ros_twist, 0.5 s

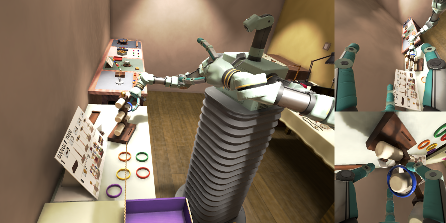R 483 -524 157, 65 36 -67, 22 75 62, 81, tips 0 -47 147, 43 24 147, -43 24 147. L 445 119 668, 1 -100 -7, -92 2 -40, 142, tips 0 82 147, 71 -41 147, -71 -41 147. Base. Camera 913 712 890, -45 -74 -49, -88 46 11

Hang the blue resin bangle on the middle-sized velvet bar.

right_twist: {linear: {x: 0.014, y: 0.020, z: -0.015}, angular: {x: 0.00, y: 0.00, z: 0.00}}
right_gripper: {position: 0.066}
right_thumb: {thumb_x: 0.000, thumb_y: -0.008, thumb_z: 0.000}
right_index: {index_x: 0.004, index_y: 0.004, index_z: 0.002}
right_middle: {middle_x: -0.004, middle_y: 0.004, middle_z: 0.001}
left_twist: {linear: {x: 0.000, y: 0.001, z: 0.000}, angular: {x: 0.00, y: 0.00, z: 0.00}}
left_gripper: {position: 0.142}
left_thumb: {thumb_x: 0.000, thumb_y: 0.000, thumb_z: 0.000}
left_index: {index_x: 0.000, index_y: 0.000, index_z: 0.000}
left_middle: {middle_x: 0.000, middle_y: 0.000, middle_z: 0.000}
cmd_vel: {linear: {x: 0.000, y: 0.000}, angular: {z: 0.000}}
